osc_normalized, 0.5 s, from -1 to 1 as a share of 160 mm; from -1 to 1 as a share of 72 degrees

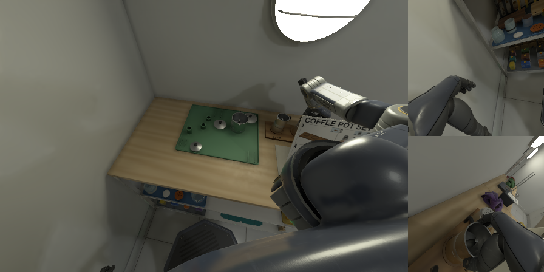R 342 -726 917, 0 0 -100, -34 -94 0, 62, tips 15 7 124, 23 85 125, 6 84 125, -10 43 56, -22 42 51. L 140 362 602, 0 0 -100, -100 -10 0, 96, tips 15 12 123, 21 -106 124, 4 -106 125, -13 -107 122, -28 -104 102. Base. Camera 99 -33 1460, 55 -25 -80, -41 -91 0

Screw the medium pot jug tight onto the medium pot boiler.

[-0.005, 0.000, -0.024, 0.006, 0.000, 0.350, 0.02, 0.000, 0.000, 0.000, 0.000, 0.000, 0.000, 0.000, 0.000, 0.000, 0.000, 0.000, 0.000, 0.000, 0.000, 0.000, -0.002, 0.001, 0.000, 0.000, 0.000, 0.000, -1.00, 0.000, 0.000, 0.000, 0.000, 0.000, 0.000, 0.000, 0.000, 0.000, 0.000, 0.000, 0.000, 0.000, 0.000, 0.000, 0.000, 0.000, 0.000]
